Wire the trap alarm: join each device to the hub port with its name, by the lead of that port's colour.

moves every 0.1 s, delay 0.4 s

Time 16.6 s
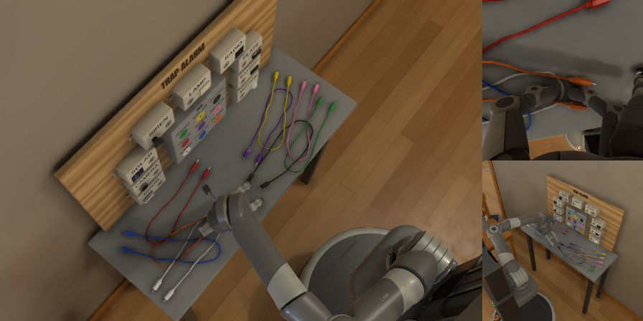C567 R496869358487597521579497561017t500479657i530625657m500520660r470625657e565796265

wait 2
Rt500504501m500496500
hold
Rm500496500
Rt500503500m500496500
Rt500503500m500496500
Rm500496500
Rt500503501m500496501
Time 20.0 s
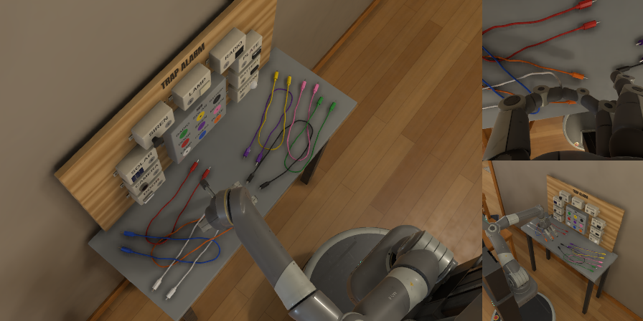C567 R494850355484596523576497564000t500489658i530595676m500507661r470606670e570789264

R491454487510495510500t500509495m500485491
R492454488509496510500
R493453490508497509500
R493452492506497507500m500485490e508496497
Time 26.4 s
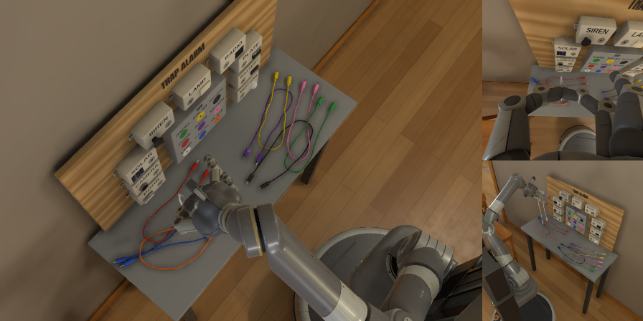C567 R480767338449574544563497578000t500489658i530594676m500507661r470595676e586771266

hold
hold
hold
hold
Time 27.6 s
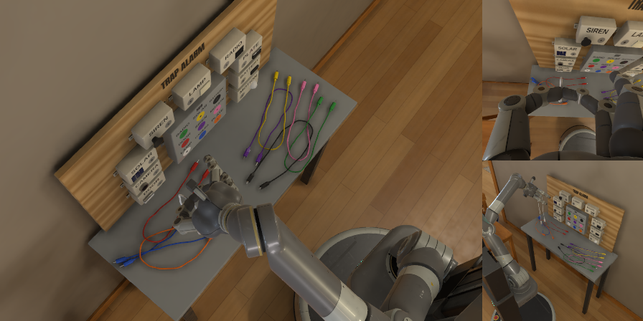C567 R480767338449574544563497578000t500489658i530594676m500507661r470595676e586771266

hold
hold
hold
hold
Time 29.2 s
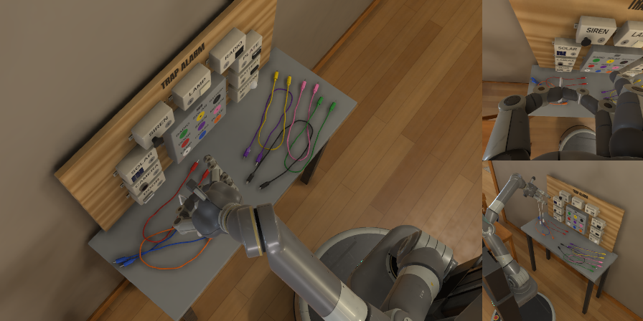C567 R480767338449574544563497578000t500489658i530594676m500507661r470595676e586771266

R498500497e486514500
R495500488e492509499
R491501478
R488502468
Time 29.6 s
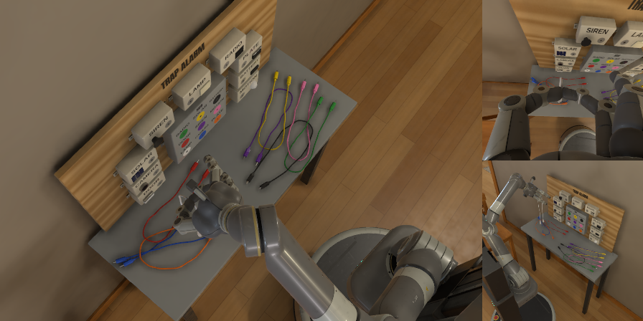C567 R480767338449574544563497578000t500489658i530594676m500507661r470595676e580777264

R485504462t500507495m500488492r500499500
R484506458t500506496m500490494
R485510459t500505497m500491495
R486515460
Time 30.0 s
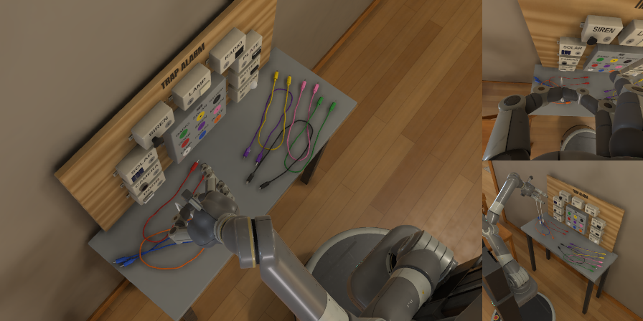C567 R477767331449574544563497578000t500489658i530594676m500507661r470595676e576781264

R489522466m500492495
R495532481e501526481
R502540495
R507544505
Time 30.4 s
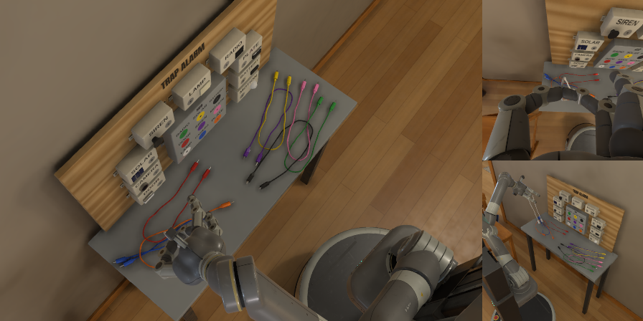C567 R471771313449574544563497578000t500489659i530594676m500507661r470594676e575785261

R512541512m500491494r500501500e506531479
R518534521t500506496i500501500m500489493e504528484
R522527527i500500501
R526520531i500500501
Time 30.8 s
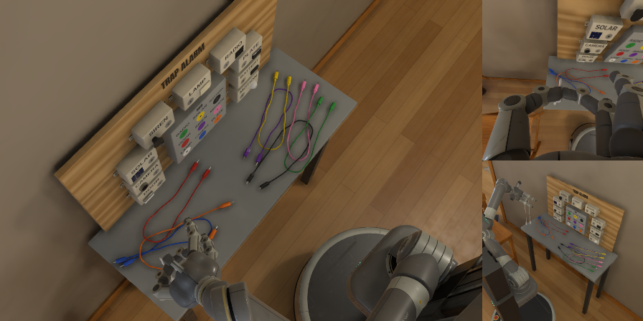C567 R469786306449574544563497578000t500489659i530594676m500507661r470594676e576796253

R527518533t500507495i500499500m500488492
R527519534500501499500t500507496i500500499m500489493r500499500e497516497
R525521532t500505497i500500499m500491495e492523499
R523524531
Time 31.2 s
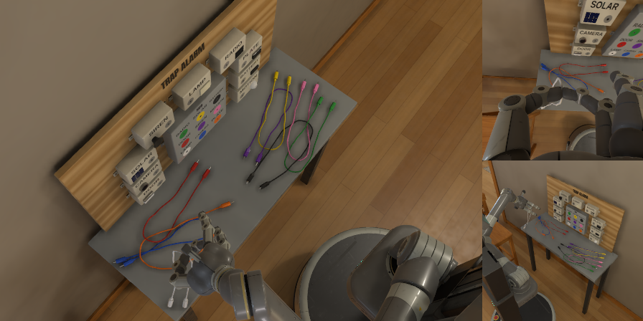C567 R478800316448574544562497578000t500489659i530595677m500507661r470595676e580808245

R524526530m500492495
R522529529
R520531527
R520532526t500506496m500490494r500501500
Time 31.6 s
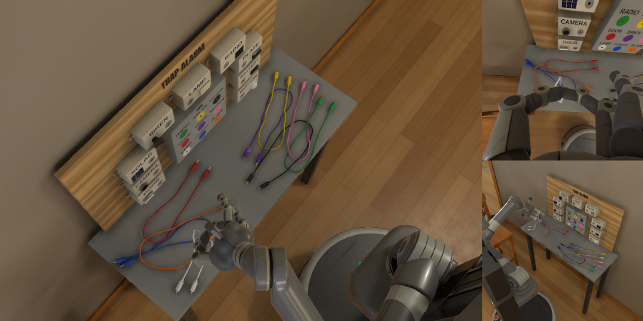C567 R489809331449574544562497578000t500489659i530594676m500507661r470594676e580814242

R519533525t500505497m500491495
R517535524m500492495
R515537523e493520502
R513539522
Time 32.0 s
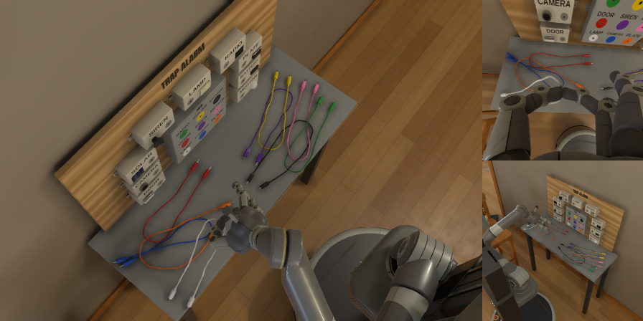C567 R498822343449574544563497578000t500489659i530594676m500507661r470594676e581818241

R511540521
R510540519
R509540516
R507539512m500491494
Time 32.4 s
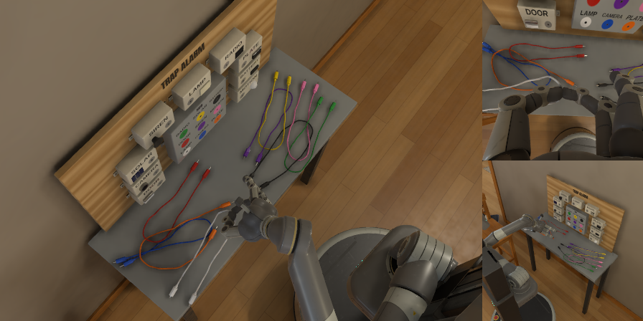C567 R505838354449574544563497578000t500489659i530594676m500507661r470595676e579825241

R506535508r500499500
R504527504m500492495
R502518502e501517500
R502516502m500491494r500498501
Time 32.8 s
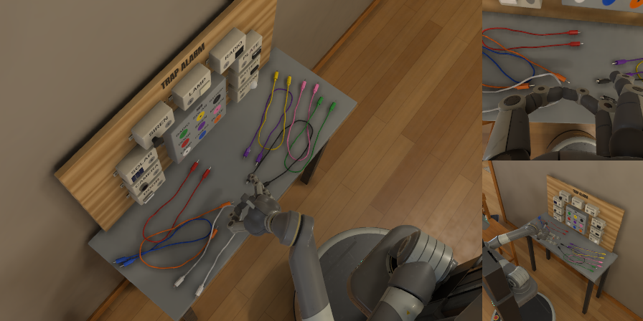C567 R509856362449574544563497578000t500489659i530594676m500507661r470595676e576834243

R503513503t500506496m500489493
Rt500507495m500488492
Rt500508495m500487492
Rt500509495m500486491
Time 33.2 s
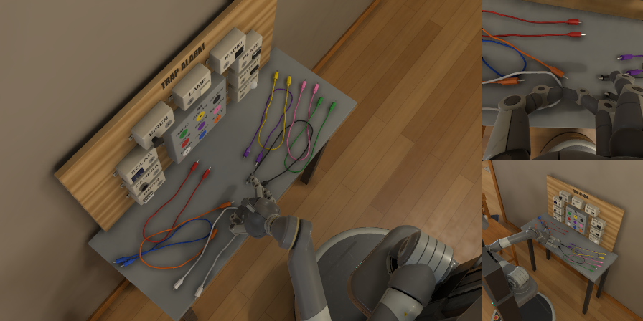C567 R510864363451574547562491578000t500489659i530594676m500507661r470598674e577843243

Rt500508495i500502499m500487491r500498502
Rt500501497i500511495m500496495r500508496
Rt500492499i500519490m500508498r500518489
Rt500488500i500523486m500514499r500512492
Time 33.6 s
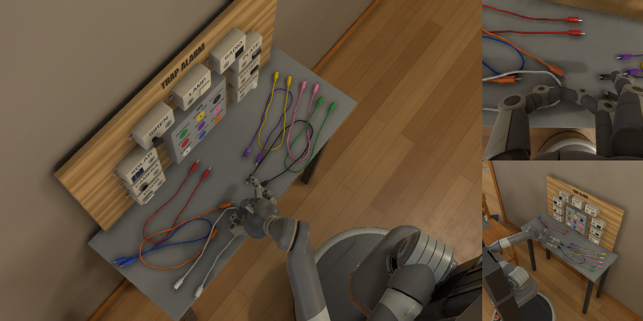C567 R510865363452574548562489578000t500489659i530594676m500507661r470599674e577844242

Rt500488502i500518487m500514501r500507495
Rt500493501i500512490r500508493
Rt500497500m500503500r500509493
Rr500507494
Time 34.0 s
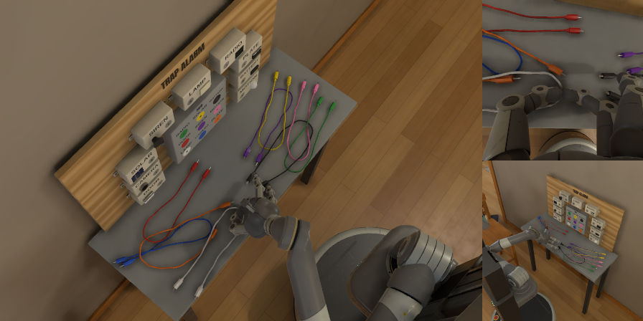C567 R511866363452574547562491578002t500485657i530609669m500510659r470614665e577844243

Rr500506495
hold
hold
hold
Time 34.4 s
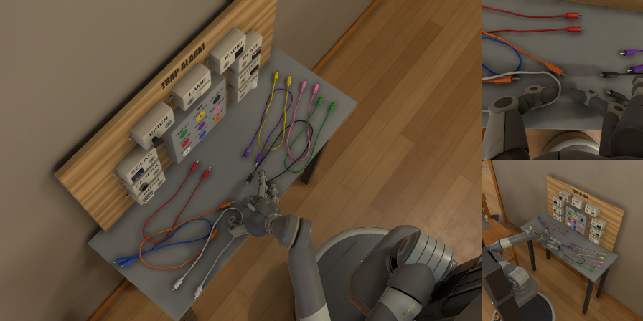C567 R511867364451574545563494578021t500477658i530624657m500521660r470626656e576844243

hold
Rr500501499
R500500500
Rr500500499
R500499500
R500497500r500499500
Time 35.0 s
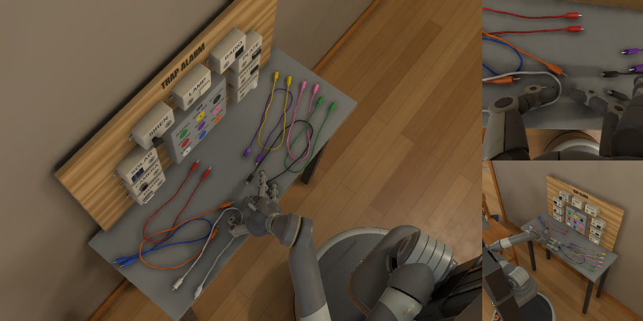C567 R511867363450574544563496578022t500476658i530624657m500521660r470628654e576843243

R498492499500499501500r500499500
R496484496501496501500r500499500
R493479490502490501500r500503497
R487478481502482502500r500503497
R482480475503475503500r500503497
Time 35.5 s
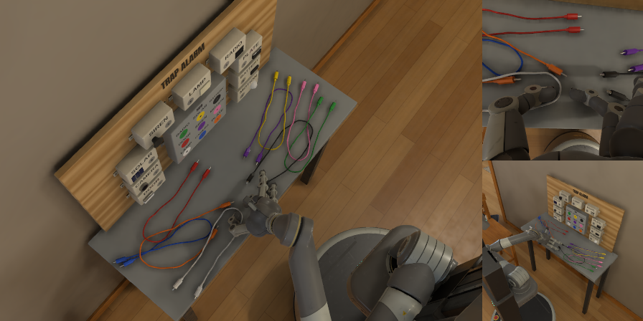C567 R511866363450574544563496578022t500476658i530624657m500521660r470624657e576843243

R478484471504471504500r500503497e503467500
R477489470503469505500r500503497e498467505
R476492469503468506500r500503497e496462509
R476495470502468506500r500503497e492458515
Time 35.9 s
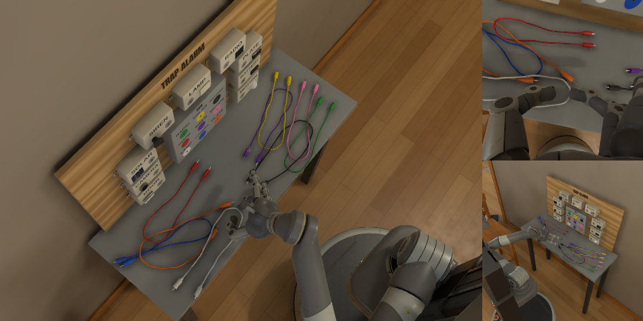C567 R506857357440572535545495589022t500476658i530624657m500521660r470621660e577834242

R475497469501468506500r500503497
R474499470500468506500r500503497
R474501470500468506500r500503497
R475504471499469505500
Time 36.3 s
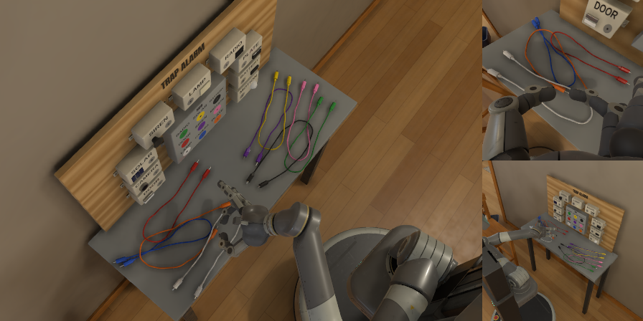C567 R495852343425565506501491600022t500476658i530624657m500521660r470619662e577819244

R477506472498471505500r500505496e481471540
R481508477498476504500r500506495e482482535
R486511484499483503500r500505496e485491526
R492511491499489502500r500505496e489497517
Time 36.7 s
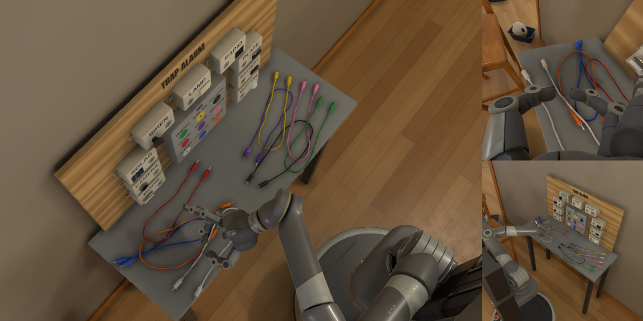C567 R484852328425559470455488589022t500476658i530624657m500521660r470616665e571800255

R497507496r500505496
R500502499r500505496
hold
hold
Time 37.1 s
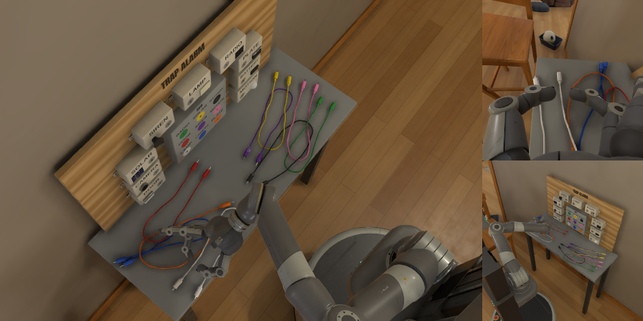C567 R477856319435554447430485570022t500476658i530624657m500521660r470619662e564791269

Rr500502498
hold
hold
R505502496500495500500t500501499m500499499r500502498
R510505492500489499500t500503498i500497503m500495498r500499500
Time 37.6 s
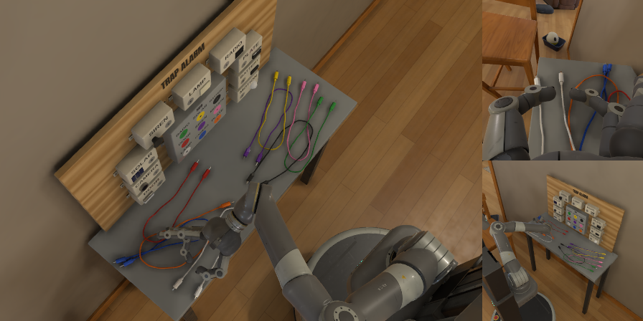C567 R477857318436554445429486569022t500476658i530624657m500521660r470623659e563791271

R514506490500485499500t500502499i500500501m500498499r500502498
R515506489500484500500t500504499i500496504m500494498r500500499
R514504490500486500500t500499501i500501499m500501501r500505495
R510503492500489499500t500501500i500499501m500498500r500504497
R506502496500494499500t500499501i500503498m500503502
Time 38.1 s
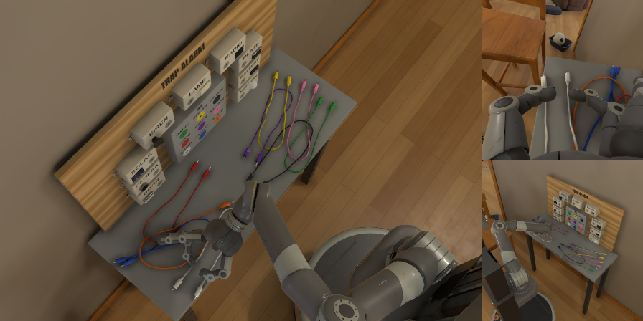C567 R480858316442554439422486561018t500478657i530623658m500519659r470620661e562789274

Rr500505496
R501500500500499500500r500503497
hold
R500500500r500502498
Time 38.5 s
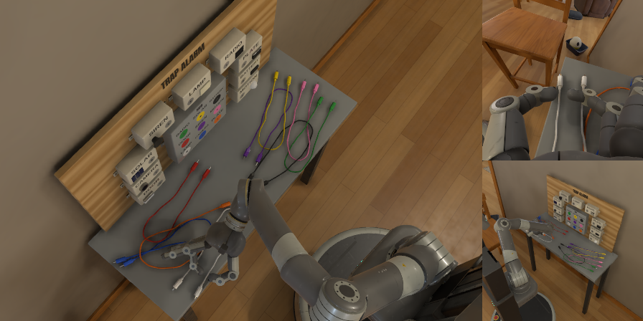C567 R485860311455554429412486545015t500479657i530623658m500517659r470621661e562782282

hold
hold
R497504495500501500500e498508492
R493509489
R491513483r500503497
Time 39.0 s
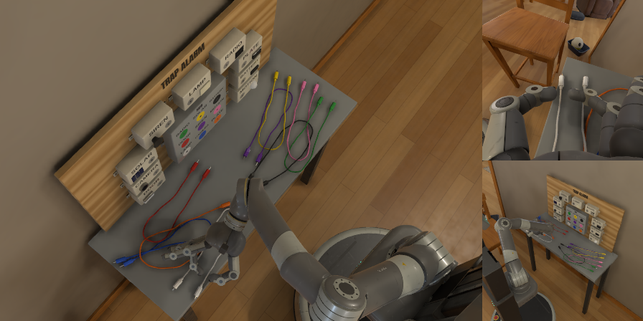C567 R486860311456554428411486544018t500478658i530624658m500519660r470622659e562781283

R491514483500501500500
R493512486
R496509491
R498504496
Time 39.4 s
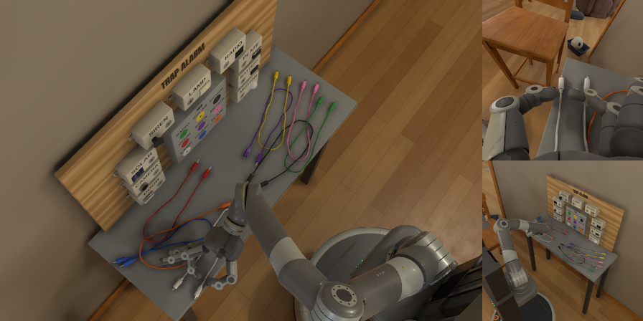C567 R483863308455554429412486545018t500478658i530624658m500519660r470623659e561784281

Rr500502498
Rr500502498
R500501500
Rt500504500m500496500
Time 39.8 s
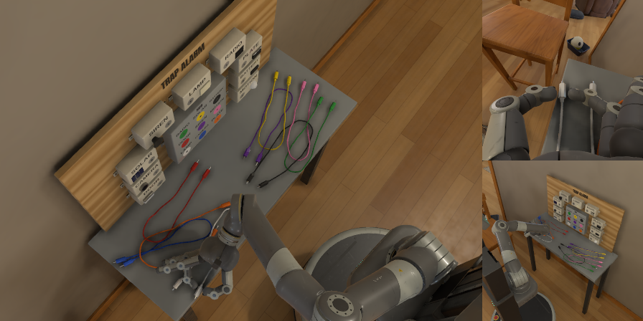C567 R481867303455554429412486546018t500478658i530624658m500519660r470623659e561789276

Rt500505500m500495500
Rt500505500m500495500
Rt500504500m500495500
Rt500504500m500495500
Rt500504500m500495500
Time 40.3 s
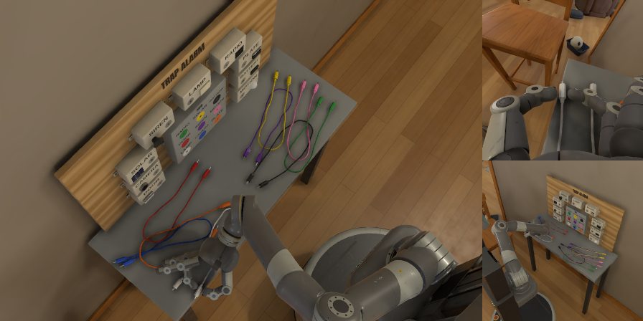C567 R481868303454554429412485546015t500480658i530624658m500518660r470623658e561789275

Rt500501499m500496498r500501499
Rt500505496i500498502m500489493r500498501
Rt500509493i500494505m500483488r500494505
Rt500511493i500490508m500481488r500491507
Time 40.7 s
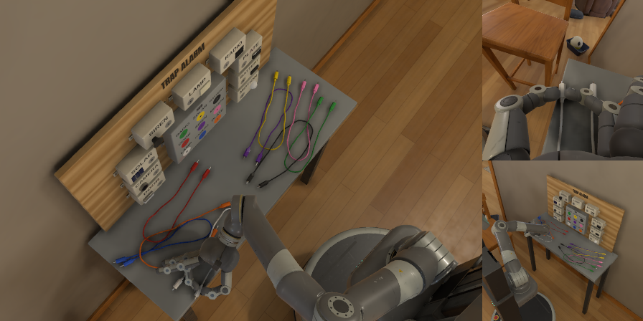C567 R481867303454554430412485546006t500484658i530624658m500513661r470623658e561789275

Rt500512493i500491507m500480488r500491507
Ri500492506r500491507
Ri500492505r500492506
Rt500513492i500492505
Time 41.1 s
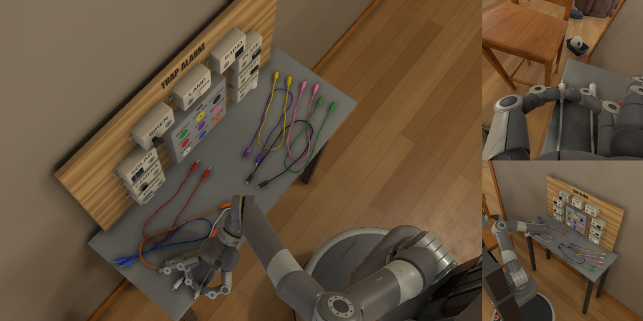C567 R481867303454554430412485546006t500484658i530620661m500513660r470620661e561789275

Ri500493504
R501500499t500515491i500493504m500477485
R503488500500503496500t500518488i500494503m500471480e507498492
R505475502503508494500t500519487i500495502m500470478e517493482
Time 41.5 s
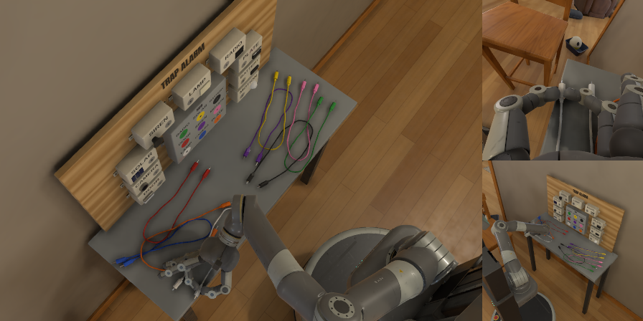C567 R481867303453554430413484546006t500484658i530609669m500512661r470615665e561789275

R509468507507516491500t500518488i500496502m500472480r500498501e529491468
R514469514509524488500t500520487i500495502m500470478e535503455
R518474519509530486500e533521450
R520479524508534486500e526534454
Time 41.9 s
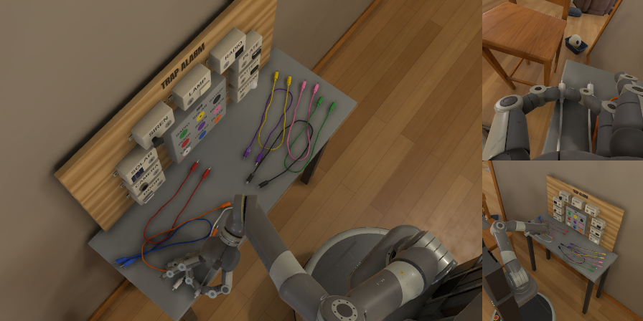C567 R481864303452557433414486549005t500484659i530601674m500512661r470608670e563789273

R522482530505535489500e518536464
R523485535502535492500e509536475
R523489541500535495500
R523491544499535498500
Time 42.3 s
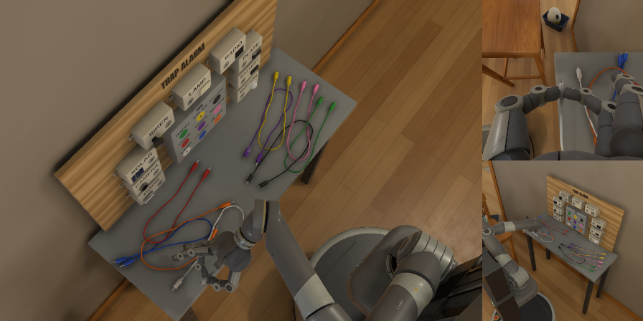C567 R488852311444573461436492577005t500484659i530595676m500513661r470603673e576791256

R522493548500534501500
R520495552500533504500
R513497556502532507500e477550508
R506498558504530508500e472558515
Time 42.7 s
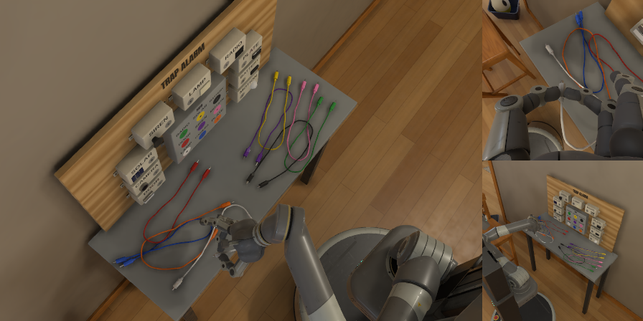C567 R498846328440580494484495599005t500484659i530595676m500513661r470603674e581806244

R495500560506525509500
R484502561508520510500
R473505559509515509500e473548533
R464507555510510508500
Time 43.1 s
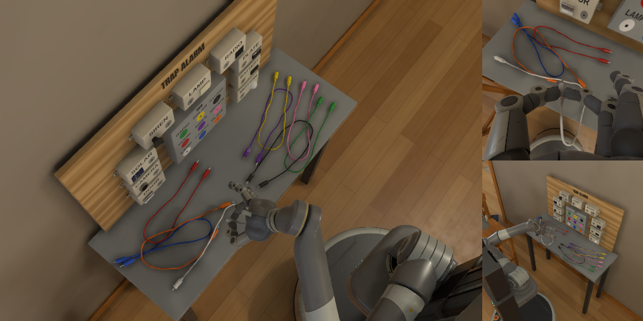C567 R504843351439575525533495594005t500484659i530595676m500513661r470603674e574823245

R460508550508506506500
R460509543505503504500e479523539
R466507533503501502500e484514531
R474505523e489507522
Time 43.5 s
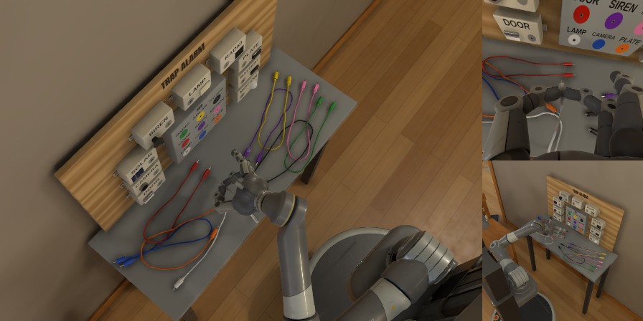C567 R496844377441564549558492581005t500484659i530595676m500513661r470603674e561844258

R486502511
R495501504
Rt500519487i500499500m500471479
Rt500515490i500496502m500475483r500503498
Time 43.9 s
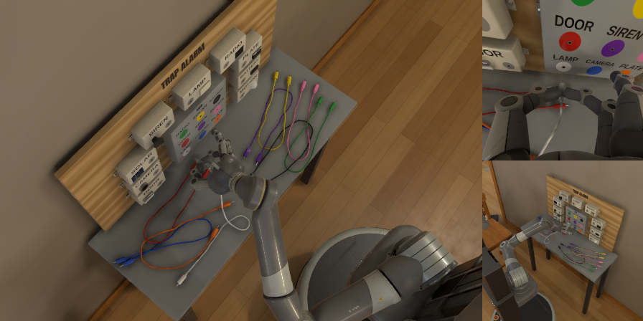C567 R479846394441558556562490578005t500484659i530595676m500513661r470603674e551853273

Rt500513491i500506497m500478486r500507496
Ri500517491
Ri500517490
Ri500517489r500507495
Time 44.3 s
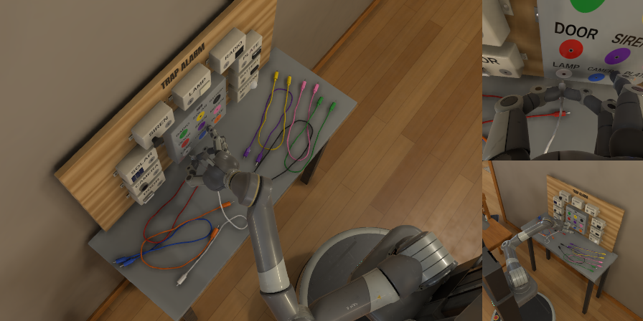C567 R477847396440558556562489578005t500484659i530594676m500513661r470603674e550854277

Ri500515489r500507495
hold
Ri500508494r500507495
Ri500505496r500507495
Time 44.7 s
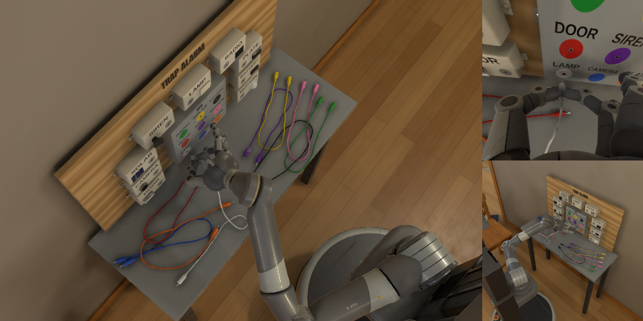C567 R477847396440557556562489578005t500484659i530609668m500513661r470607671e550854276

hold
hold
R499500502498501497500
R497499504497502495500
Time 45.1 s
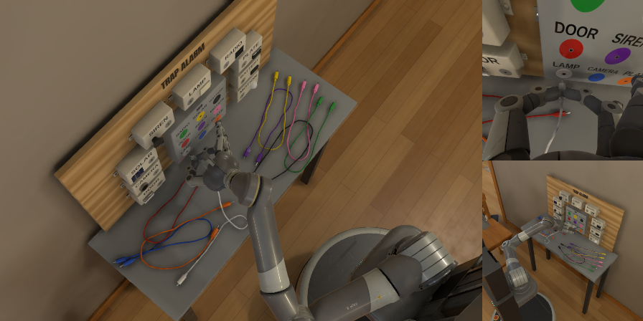C567 R477847396440557556562489578005t500484659i530623658m500513661r470611668e550854276

R497499504497501496500
R496499503
R496500504500500500500
R497500504
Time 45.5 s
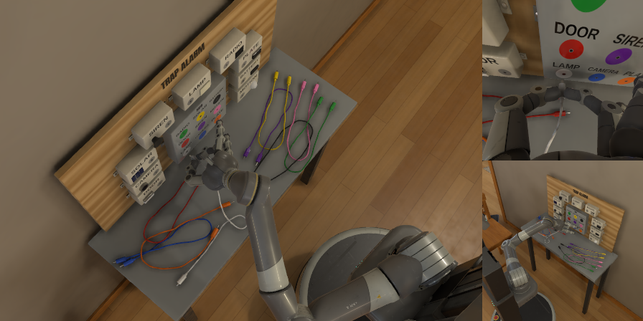C567 R477847397442560555562489577005t500484659i530625657m500513661r470616665e549853277

R497500503
R496500503
R496500503
R494500504
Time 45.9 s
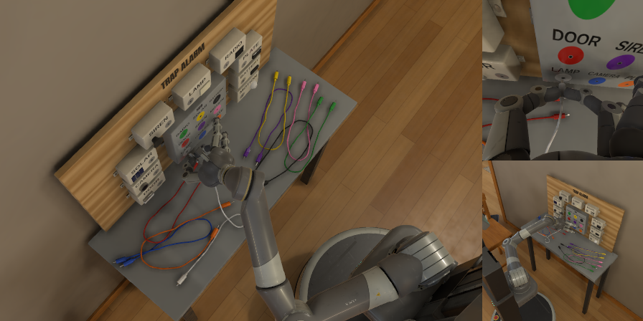C567 R475847398444562555563489577005t500484659i530625657m500513661r470616665e547849279

R496500504
R498500502
Ri500501499r500506495
Ri500500501
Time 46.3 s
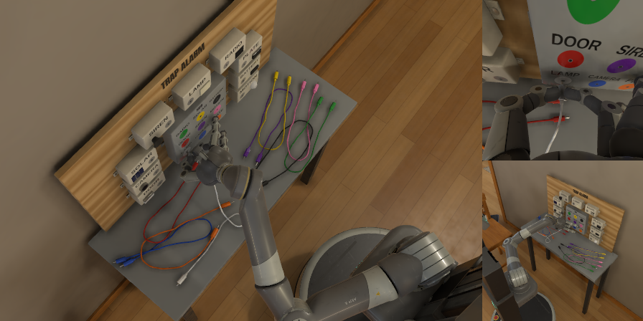C567 R474847399444562555563489577005t500484659i530625657m500513661r470616665e547849280

Ri500498502r500506495
Ri500497504r500506494
Ri500498502
Ri500499501r500505495
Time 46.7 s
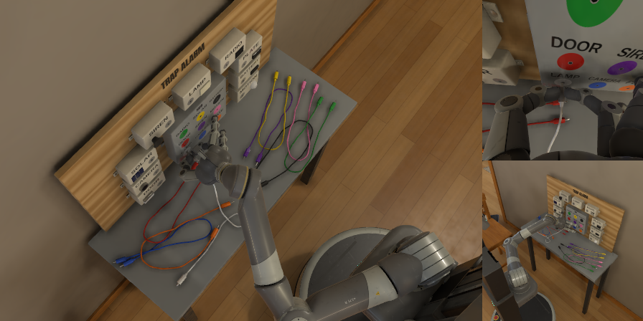C567 R473847400444562555563489577005t500484659i530625656m500513661r470619662e547849281

hold
Re499493500
Re500487496
Re500482495
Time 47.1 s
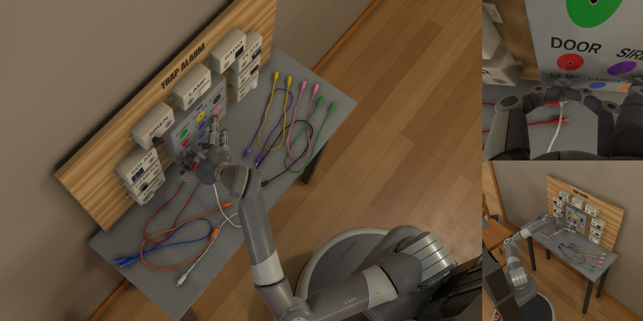C567 R473846400444562555563489577005t500484659i530624657m500513661r470622660e547849281

R499501501t500512492i500503497m500480487e501480493
Rt500506497i500502499m500490495r500502498e501481494
Rt500499500i500500501m500500501r500501500e501482495
Rt500498500i500499501m500502500
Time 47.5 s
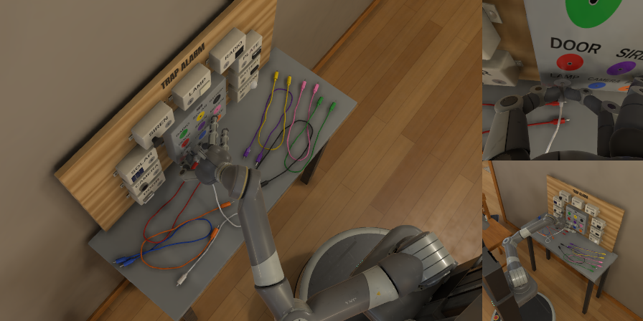C567 R473846400444562556564489576005t500484659i530624657m500513661r470624658e547847280

Rt500497500m500504500
Rt500495500m500505500r500499501
Rt500493499m500508499r500500501
Rt500495499i500500499r500501500
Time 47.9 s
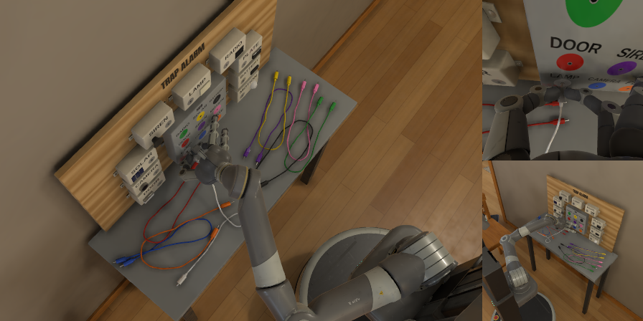C567 R473847400444562555563489577006t500484659i530626656m500513662r470623658e548840277

Ri500499501m500504499
Ri500498501
Ri500498502r500501499
Ri500499500
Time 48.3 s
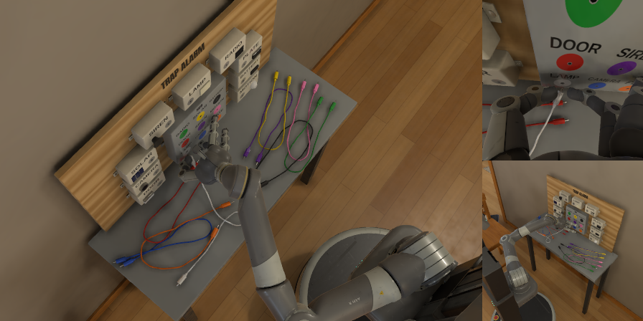C567 R473847400444562555564489576018t500478658i530625656m500519661r470624658e548839277

hold
R500500500i500498502
R500500499i500496503m500499499
R502501497
